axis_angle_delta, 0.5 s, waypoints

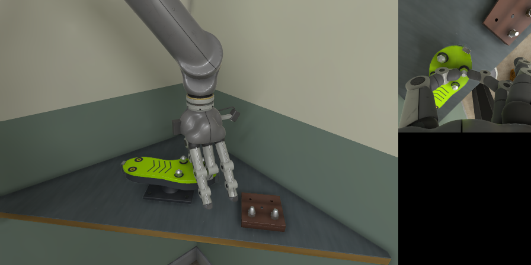R 558 122 93, 0 0 -100, -18 -98 0, 12, tips 0 -21 157, 30 111 167, 0 15 160, -30 111 168. Base. Camera 293 -289 461, 48 75 -47, 84 -54 -1

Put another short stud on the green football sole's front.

position: 0.0 0.0 -0.8; rotation: 0.79 -0.34 0.52 0.1; gripper: 0.8; thumb: 0.0 0.1 -0.1; index: 0.0 0.0 0.0; middle: 0.0 -0.3 -0.1; ring: 0.0 0.6 -0.5
base: 0.0 0.0 0.0
